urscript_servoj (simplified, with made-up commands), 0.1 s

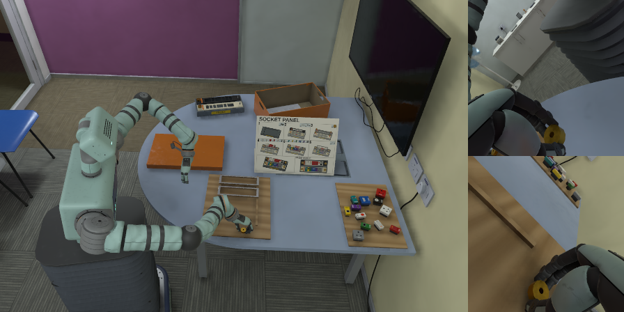R joints 82 20 -88 64 66 -80 118, 615 -27 21, -1 0 -100, 95 -30 0, 20, tips 13 22 105, 20 54 106, 5 54 105. L joints 63 84 -68 119 135 -62 -48, 381 221 132, 0 0 -100, 17 98 0, 16, tips 12 -23 104, 20 -52 106, 5 -50 105. Torso joints 218. Base. Camera 387 -1008 1419, 13 72 -68, 99 -16 2
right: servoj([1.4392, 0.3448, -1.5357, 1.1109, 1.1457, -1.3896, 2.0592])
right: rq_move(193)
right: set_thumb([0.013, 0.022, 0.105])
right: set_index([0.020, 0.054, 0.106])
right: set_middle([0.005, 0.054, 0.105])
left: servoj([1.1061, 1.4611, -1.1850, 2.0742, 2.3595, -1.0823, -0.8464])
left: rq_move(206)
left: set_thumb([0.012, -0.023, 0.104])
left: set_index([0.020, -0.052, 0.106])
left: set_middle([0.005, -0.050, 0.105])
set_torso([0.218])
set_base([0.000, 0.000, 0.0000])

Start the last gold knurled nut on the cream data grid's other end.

right: rq_move(240)
right: set_thumb([0.013, 0.028, 0.104])
right: set_index([0.019, 0.050, 0.105])
right: set_middle([0.005, 0.052, 0.104])
left: rq_move(253)
left: set_thumb([0.014, -0.042, 0.098])
left: set_index([0.018, -0.040, 0.102])
left: set_middle([0.004, -0.043, 0.102])
